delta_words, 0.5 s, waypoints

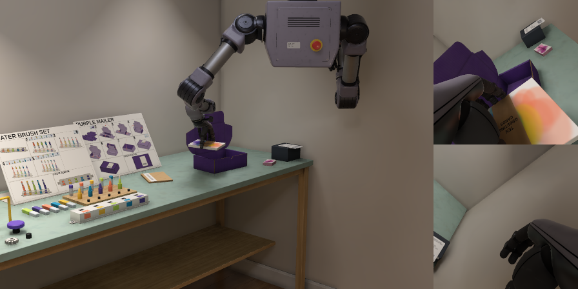R 595 197 2906, 13 92 36, -56 -24 80, 47, tips 15 16 124, 23 77 125, 5 78 125, -14 78 121, -35 78 109. L -48 539 2747, 0 100 9, -38 8 -92, 96, tips 14 9 123, 26 -109 123, 5 -109 123, -16 -108 121, -39 -100 104. Base. Camera 693, 0 19 98, 100 0 0

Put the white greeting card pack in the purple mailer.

R right 0 tipaway 0 close 1t500500500i500500500r500500500l500500500 L right 0 tipaway 0 close 9t498484502i501508502m500505501r500511503l499499499 B494500484
